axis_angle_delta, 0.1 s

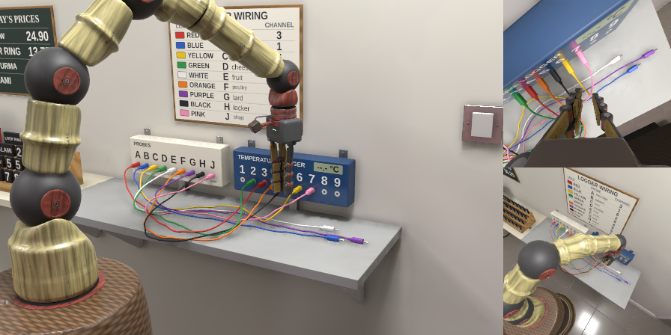R 564 -244 114, 2 1 -100, -51 -86 -2, 22. Base. Camera -637 -837 549, 83 48 -28, 49 -87 -3

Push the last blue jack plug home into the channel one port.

position: -2.0 -4.5 0.0; rotation: -0.01 0.03 -1.00 19.0
